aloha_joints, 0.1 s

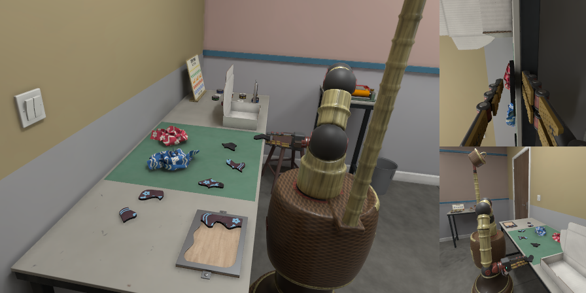R joints 105 39 44 82 80 93 105, 169 -526 4, 100 -9 0, 0 0 -100, 35. Torso joints 121. Base. Camera 346 977 653, 5 -90 -43, -100 -8 5
[1.839, 0.672, 0.769, 1.432, 1.403, 1.616, 1.828, 0.26, 0.121, 0.000, 0.000, 0.000]

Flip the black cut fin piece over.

[1.839, 0.673, 0.769, 1.432, 1.403, 1.616, 1.828, 0.05, 0.121, 0.000, 0.000, 0.000]
